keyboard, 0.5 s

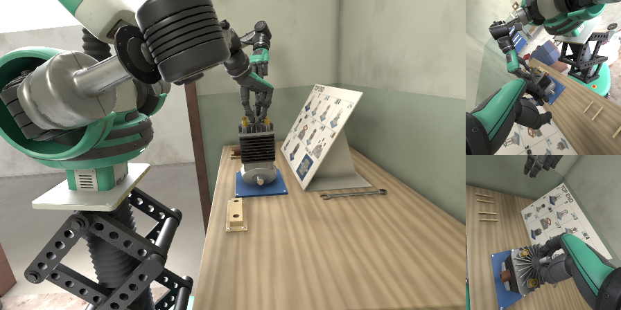R 53 136 774, -1 100 0, 74 0 68, 14, tips 14 32 124, 24 62 126, 6 60 124, -9 41 57, -21 40 52. L 78 65 1023, 0 100 0, 34 0 94, 20, tips 15 -30 124, 24 -65 126, 7 -64 125, -10 -40 66, -21 -39 59. Base. Camera 347, -3 30 95, 100 9 0

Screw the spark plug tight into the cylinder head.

R> a1 r1 w2 e60 x12 thumb 0 -8 2 index 0 5 0 middle 0 2 1 ring -1 0 3 little 0 0 2
